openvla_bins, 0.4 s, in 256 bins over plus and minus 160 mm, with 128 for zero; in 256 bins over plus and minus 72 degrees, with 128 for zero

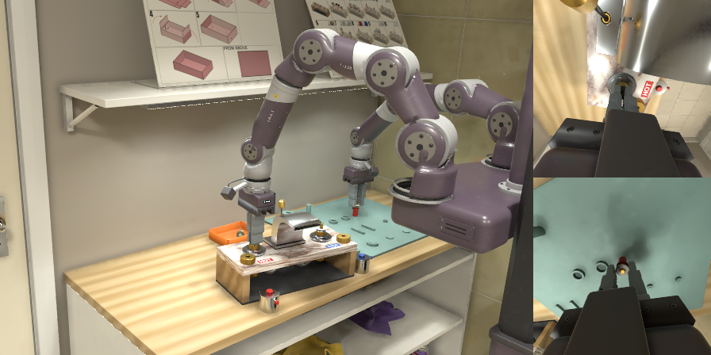R 301 82 1937, -5 96 29, 85 -12 52, 24. L -28 147 1413, -4 96 29, 52 26 -81, 8. Base. Camera 686, 4 -96 -29

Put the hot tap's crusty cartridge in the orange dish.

128 135 130 128 128 128 59 128 116 125 128 128 128 18 128 128 128
